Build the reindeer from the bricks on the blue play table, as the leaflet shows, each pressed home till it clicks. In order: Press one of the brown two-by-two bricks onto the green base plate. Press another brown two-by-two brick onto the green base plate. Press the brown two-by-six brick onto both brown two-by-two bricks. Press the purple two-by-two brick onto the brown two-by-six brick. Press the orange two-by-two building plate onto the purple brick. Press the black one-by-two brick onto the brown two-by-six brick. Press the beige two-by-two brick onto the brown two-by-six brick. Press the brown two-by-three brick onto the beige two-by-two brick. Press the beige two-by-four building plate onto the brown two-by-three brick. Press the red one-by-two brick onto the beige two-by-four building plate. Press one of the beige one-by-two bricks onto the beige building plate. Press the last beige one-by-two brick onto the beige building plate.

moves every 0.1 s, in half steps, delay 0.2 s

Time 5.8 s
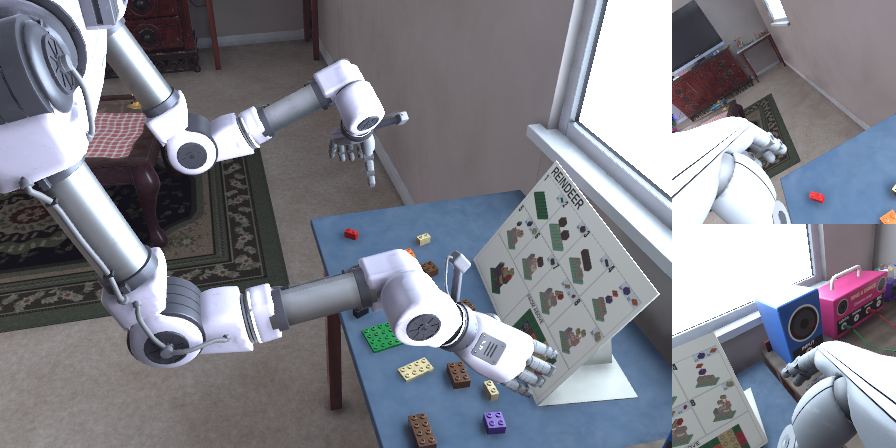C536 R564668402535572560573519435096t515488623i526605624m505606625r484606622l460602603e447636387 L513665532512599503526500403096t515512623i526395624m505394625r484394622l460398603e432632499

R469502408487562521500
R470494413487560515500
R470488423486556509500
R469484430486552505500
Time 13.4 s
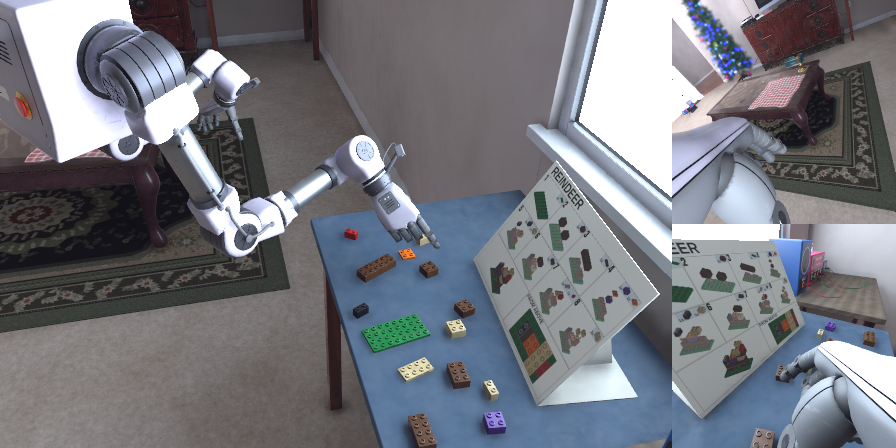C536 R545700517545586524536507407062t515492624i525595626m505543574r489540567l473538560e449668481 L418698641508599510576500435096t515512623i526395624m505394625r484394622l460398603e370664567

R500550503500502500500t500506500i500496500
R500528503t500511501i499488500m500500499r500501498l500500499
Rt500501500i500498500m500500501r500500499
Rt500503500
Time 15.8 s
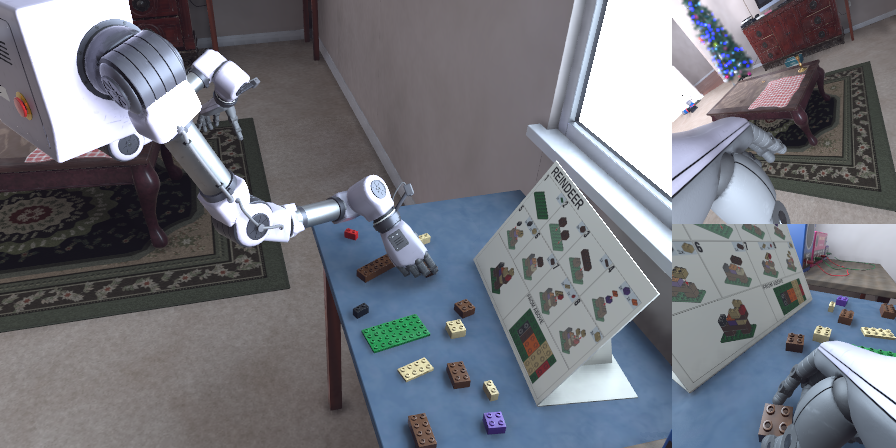C536 R551723518546586523534507406018t515521625i522564626m505543575r489540566l473538559e454665486 L418698641508599510576500435096t515512623i526395624m505394625r484394622l460398603e370664567

R500496500t503525493i498478490m500500497r500500497l500500497
R500488500t503526493i498476490m500500497r500500497
R498478496500502500500t505526493i498477490m500500497l500500498
R495470489m500500497r500500497l500500498
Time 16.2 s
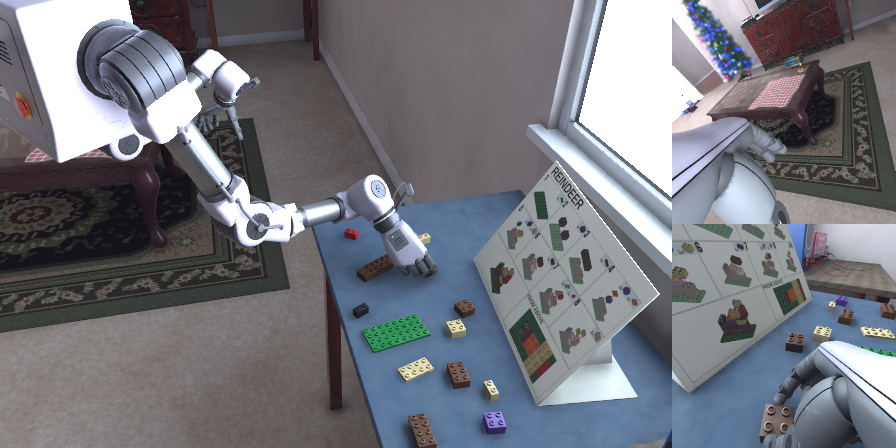C536 R551723518546586523534507406016t513522624i522561625m505543571r489540563l473538557e454665485 L418698641508599510576500435096t515512623i526395624m505394625r484394622l460398603e370664567

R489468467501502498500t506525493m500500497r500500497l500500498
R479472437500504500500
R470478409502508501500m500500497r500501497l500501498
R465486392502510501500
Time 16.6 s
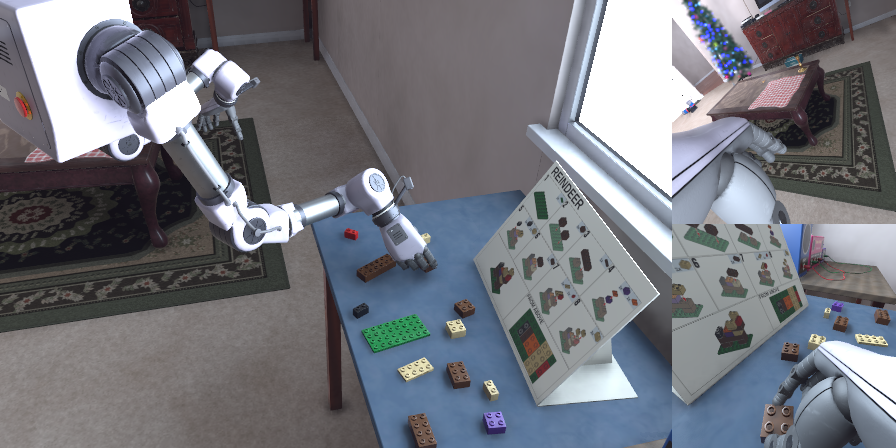C536 R549716513546586522533507406016t513522624i522562625m505544567r489540559l473538554e451668478 L418698641508599510576500435096t515512623i526395624m505394625r484394622l460398603e370664568

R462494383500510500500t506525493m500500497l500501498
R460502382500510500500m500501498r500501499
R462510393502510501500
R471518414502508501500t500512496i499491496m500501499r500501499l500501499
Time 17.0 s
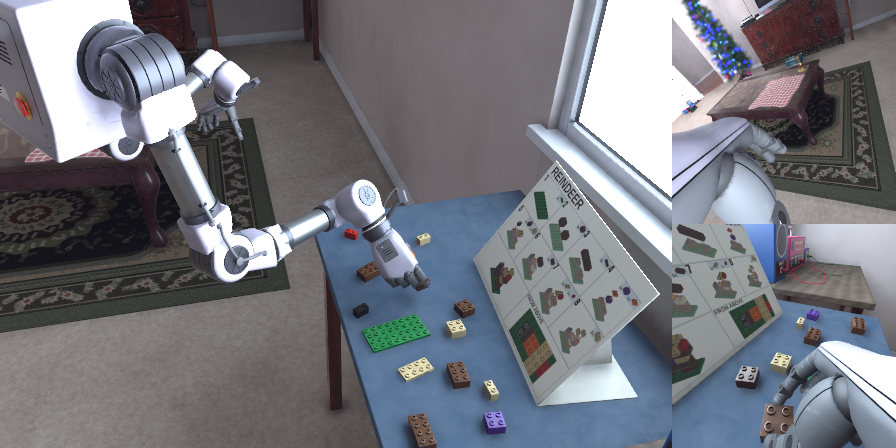C536 R541714490547586520526508404011t514525624i521559624m505544564r488541557l473539552e445668454 L418698641508599509576500435096t515512623i526395624m505394625r484394622l460398603e370664568

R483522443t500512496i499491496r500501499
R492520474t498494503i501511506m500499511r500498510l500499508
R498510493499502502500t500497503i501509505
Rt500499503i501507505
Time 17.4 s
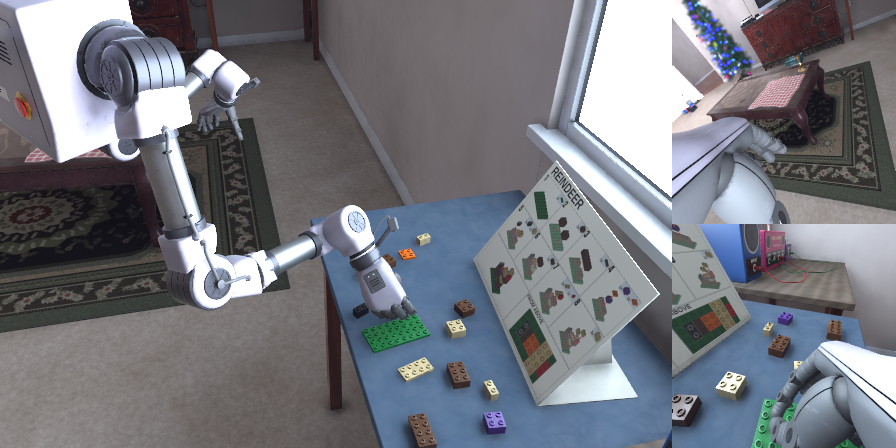C536 R536718473548586519522509403000t515538621i520547620m505545563r488543556l472540551e442666441 L418698641508599509576500435096t515512623i526395624m505394625r484394622l460398603e370664568

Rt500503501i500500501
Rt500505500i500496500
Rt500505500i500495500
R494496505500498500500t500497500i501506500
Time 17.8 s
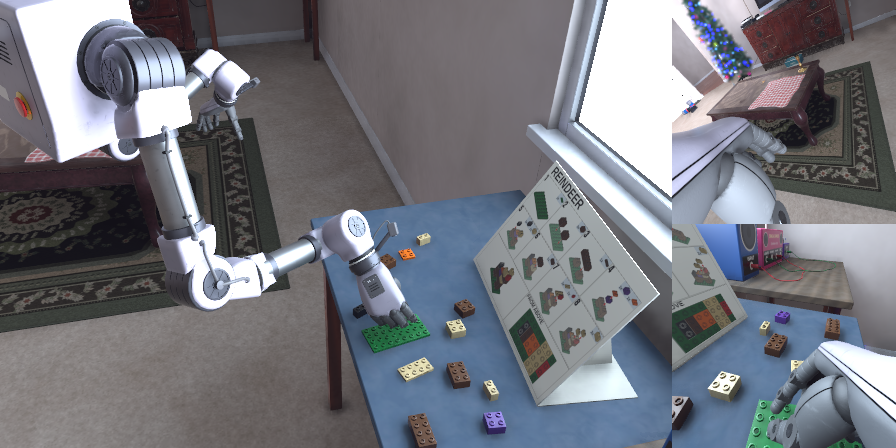C536 R536718473548586518521509403000t515537624i521553625m505543574r489540566l473538559e442666442 L418698641508599510576500435096t515512623i526395624m505394625r484394622l460398603e370664567

R485492511500494500500t500492500i501510500
R471486523499490502500t500488500i501514500
R457480535496486502500t500488500i501513500
R449476542496482502500t500488500i501512500
